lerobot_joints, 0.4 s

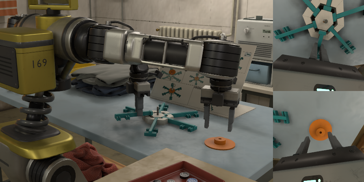R joints 81 77 -92 110 -96 80 13, 380 -367 861, 0 0 -100, 35 -94 0, 62. L joints 76 6 -93 98 -104 88 64, 346 -53 840, 0 0 -100, -47 -88 0, 9. Torso joints 384. Base. Camera -566 -936 1269, 69 68 -26, 70 -71 0
{"right_j1.pos": 80.5, "right_j2.pos": 77.3, "right_j3.pos": -92.3, "right_j4.pos": 110.3, "right_j5.pos": -95.8, "right_j6.pos": 79.8, "right_j7.pos": 12.8, "right_grip.pos": 56, "left_j1.pos": 75.9, "left_j2.pos": 6.4, "left_j3.pos": -92.5, "left_j4.pos": 98.0, "left_j5.pos": -104.3, "left_j6.pos": 87.9, "left_j7.pos": 64.2, "left_grip.pos": 8, "t1.pos": 383.6, "forward.pos": 0.0, "left.pos": 0.0, "turn_left.pos": 0.0}

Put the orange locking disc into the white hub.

{"right_j1.pos": 76.2, "right_j2.pos": 76.1, "right_j3.pos": -94.2, "right_j4.pos": 107.2, "right_j5.pos": -98.7, "right_j6.pos": 74.1, "right_j7.pos": 11.7, "right_grip.pos": 56, "left_j1.pos": 75.1, "left_j2.pos": 6.3, "left_j3.pos": -93.3, "left_j4.pos": 97.4, "left_j5.pos": -105.0, "left_j6.pos": 87.4, "left_j7.pos": 64.3, "left_grip.pos": 0, "t1.pos": 383.6, "forward.pos": 0.0, "left.pos": 0.0, "turn_left.pos": 0.0}
